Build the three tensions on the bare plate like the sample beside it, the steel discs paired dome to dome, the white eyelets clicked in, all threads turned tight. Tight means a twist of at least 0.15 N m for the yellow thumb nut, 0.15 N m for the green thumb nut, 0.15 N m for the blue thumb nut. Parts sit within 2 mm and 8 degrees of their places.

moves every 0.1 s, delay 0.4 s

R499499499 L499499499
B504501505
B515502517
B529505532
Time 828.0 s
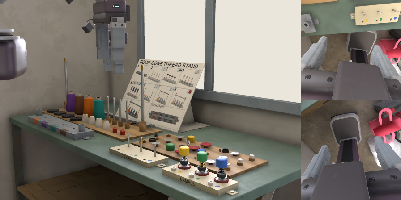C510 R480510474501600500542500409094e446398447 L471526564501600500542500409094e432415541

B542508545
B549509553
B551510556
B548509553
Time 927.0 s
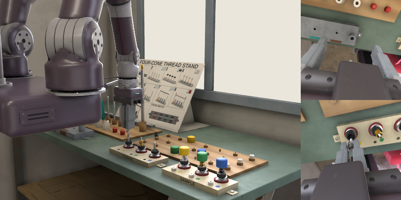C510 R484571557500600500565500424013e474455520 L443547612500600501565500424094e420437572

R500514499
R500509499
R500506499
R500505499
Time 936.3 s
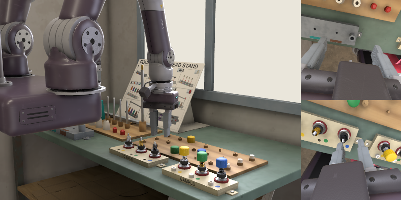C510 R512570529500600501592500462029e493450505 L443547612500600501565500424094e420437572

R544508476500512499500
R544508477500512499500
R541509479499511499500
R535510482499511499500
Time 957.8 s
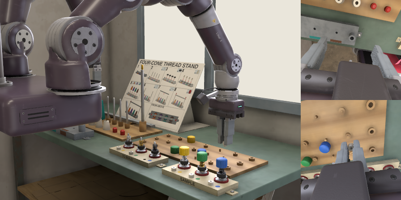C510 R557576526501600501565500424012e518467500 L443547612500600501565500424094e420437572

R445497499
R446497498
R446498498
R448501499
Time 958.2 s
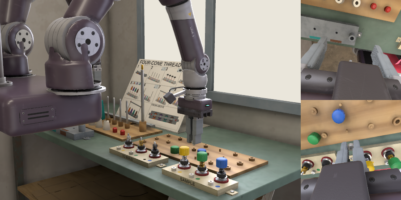C510 R532575526501600501565500424012e506458502 L443547612500600501565500424094e420437572

R456512499
R468522499
R483523499500500500500
R494517499
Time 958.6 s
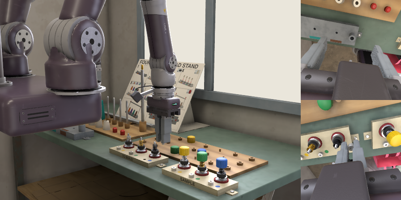C510 R509574526501600500565500424012e494452505 L443547612500600501565500424094e420437572

R499508499
hold
hold
hold
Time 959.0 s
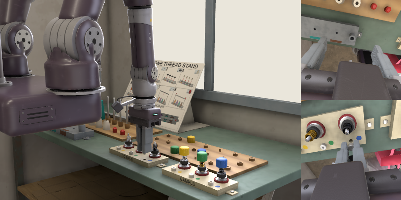C510 R497582526500600500565500424012e489457511 L443547613500600501565500424094e420437572

R500502500
R500504500
R500505499
R500505498
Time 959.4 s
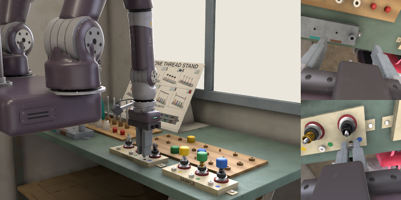C510 R497584526500600500565500424012e489458512 L443547612500600501565500424094e420437572

R500505498
R499506499
R499507499
R500509499
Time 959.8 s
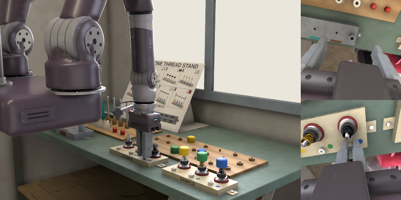C510 R498586526500600500565500424012e489460513 L443547612500600501565500424094e420437572

R500506499
R499503499
R499502499
hold
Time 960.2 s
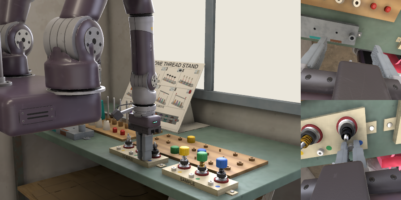C510 R498587526500600500565500424013e490461513 L443547612500600501565500424094e420437572

hold
R499501500500500500509
R499500500
R499498500
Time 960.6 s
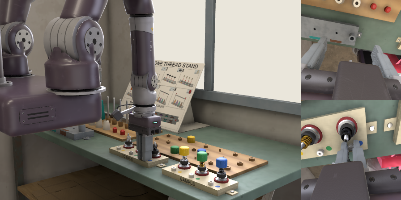C510 R498587526500600500565500424012e490462513 L443547612500600501565500424094e420438572

R499497500501500500509
hold
hold
R500497499500500500509
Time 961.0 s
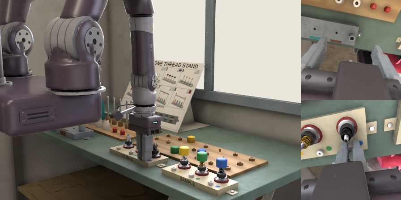C510 R498587526500600500565500424013e490462514 L443547612500600501565500424094e420438572

hold
R499497500500500500512
hold
R500498499
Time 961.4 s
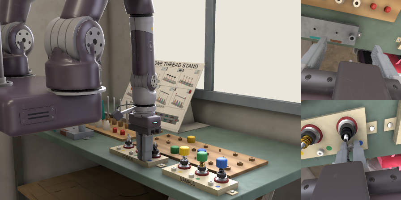C510 R498587526500600500564500424013e490461513 L443547612500600501565500424094e420437572

R500493498
R501485500
R504473505500498500500
R510466513500494500516
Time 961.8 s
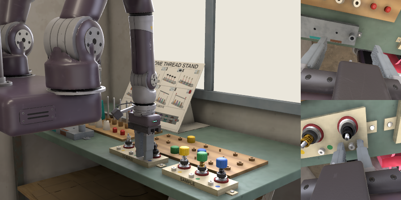C510 R497586526500600500564500424026e490461513 L443547612500600501565500424094e420437572

R521477525500487500500
R531491538500480500500
R535500543500476501500
R535502544500475500500
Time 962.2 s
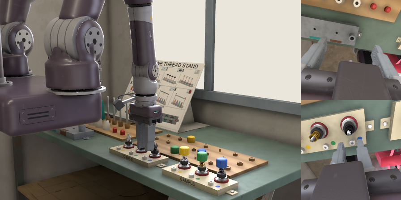C510 R499578528500600500566500425026e488455510 L443547612500600501565500424094e420437572

R534502543501476500500
R534501543501476500500
R535501543501475499500
R535502543502475499500
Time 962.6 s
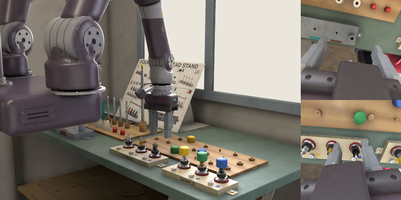C510 R512574544499600500585500448042e492456513 L443547613500600501565500424094e420437572

R533506541502476500500
R529509537501476499500
R519512523501476499500
R508513510502477499500
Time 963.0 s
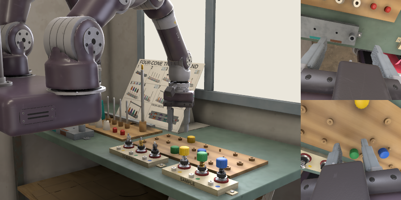C510 R527575562500600499598500482042e498467520 L443547612500600501565500424094e420437572

R502508502502485499500
hold
R500500499
hold
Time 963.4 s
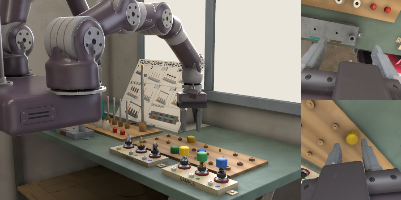C510 R537578575499600499599501513042e503485526 L443547613500600501565500424094e420437572

hold
R500502499
R500506499
R500511499
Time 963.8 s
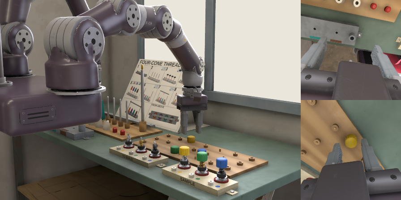C510 R538581576500600500596500526042e504487526 L443547612500600501565500424094e420437572

R500514499
R500511499
R499507499
R499503499500500500500
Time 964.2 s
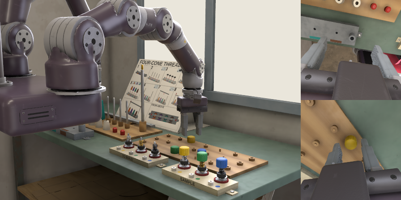C510 R538583576500600500596500526042e504488527 L443547612500600501565500424094e420437572

hold
R500499499
R500499499500500500460
R500499499500500500460
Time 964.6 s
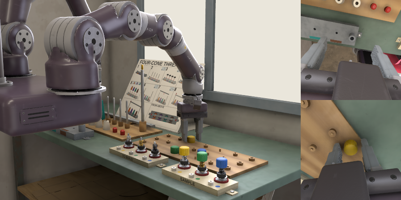C510 R538587576500600500596500526042e504493527 L443547612500600501565500424094e420437572

R500499499500500500466
hold
R499498498
R499492498
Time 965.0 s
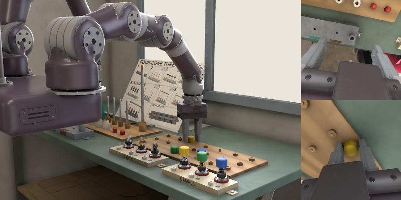C510 R538588576500600500596500526026e504493527 L443547612500600501565500424094e420437572

R496485497
R483480493
R468478488
R456481483
R450485481
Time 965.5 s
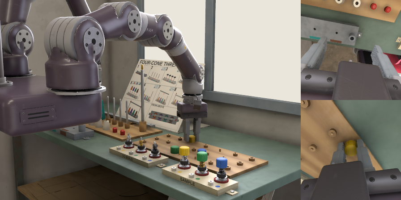C510 R538587576500600500596500526026e504492527 L443547612500600501565500424094e420437572

R447488480
R447489480
R447488480
R448488480
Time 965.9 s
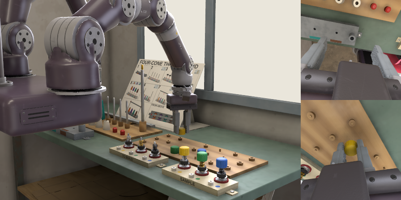C510 R526579572501600501596499526026e498476526 L443547612500600500565500424094e420437572

R451490481
R456493483
R469500488
R483506493
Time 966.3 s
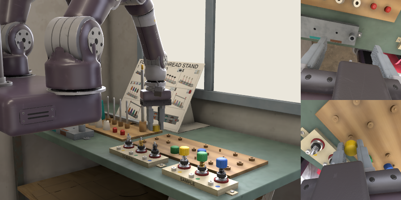C510 R503574564501600501596499526026e486463523 L443547612500600500565500424094e420437572

R493505497
R498501498500501500500
hold
hold
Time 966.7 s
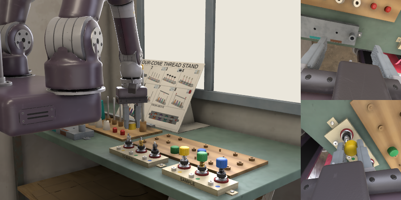C510 R486571558500600501596500527026e475456520 L443547612500600501565500424094e420437572

R499502499
R499504500
R500505500
R500505499
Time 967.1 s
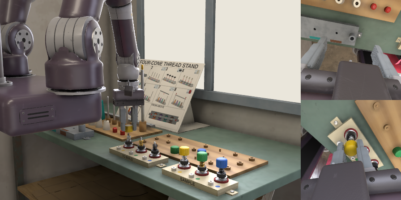C510 R484573557500600500597500526026e475457521 L443547613500600501565500424094e420437572

R500505498
R500505499500503500500
R500502499500523500500
R500502499500546499500
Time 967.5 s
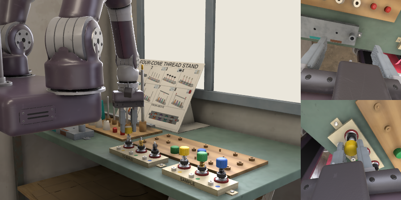C510 R484575558500600500597500526026e475458522 L443547612500600501565500424094e420437572

R500502499500556500500
R500502499500558500500
R500502499499558500500
R500502499500558500500
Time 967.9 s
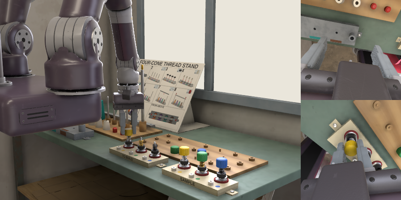C510 R484576558500600500599500512026e475459522 L443547612500600501565500424094e420437572

R500502499500559500500
R500502498500559500500
R500502498500558500500
R500502498499559500500
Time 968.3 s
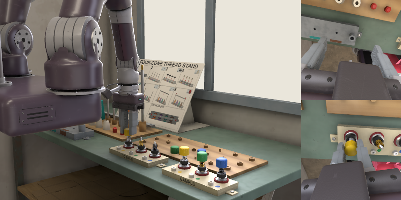C510 R484576557500600500575500434026e475459522 L443547612500600501565500424094e420438572

R500502498499559500500
R500502498499559500500
R499502499499559499500
R499502499499558499500
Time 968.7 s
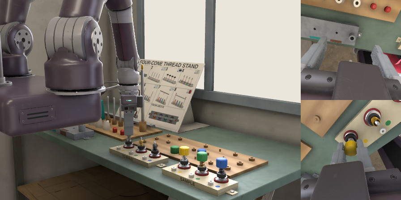C510 R484576557500600501499501400026e475459522 L443547612500600501565500424094e420438572

R499502499500558500500
R499502499500555500500
R500502499500535500500
R500502499500513500500
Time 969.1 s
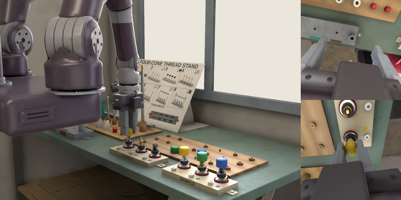C510 R484576557500600500423500436026e475459522 L443547612500600501565500424094e420438572

hold
hold
R500502499500475500510
R500502499500450500500
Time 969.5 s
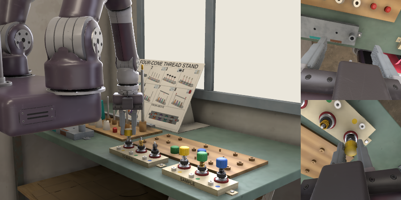C510 R484576557500600500400500502026e475459522 L443547612500600501565500424094e420438572

R500501499501441500500
R500499499501441501500
R500498498500440501500
R500499499500440500500
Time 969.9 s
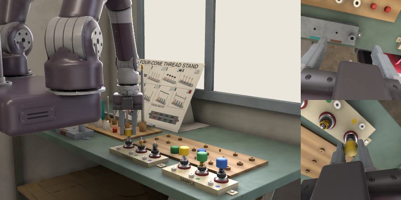C510 R484576557500600500400500500028e475459522 L443547612500600501565500424094e420438572

R500499500501440500500
R500499499501439500500
R500499499500439500500
R500499499500440500500
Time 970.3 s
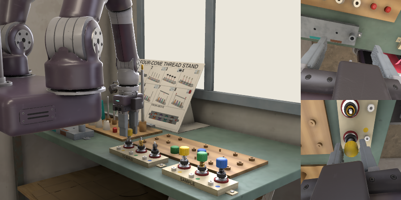C510 R484577557500600500436500423036e475459522 L443547612500600501565500424094e420437572

R500499499500440501500
R500499499500440501500
R499499499501440500500
R499499499501439500500
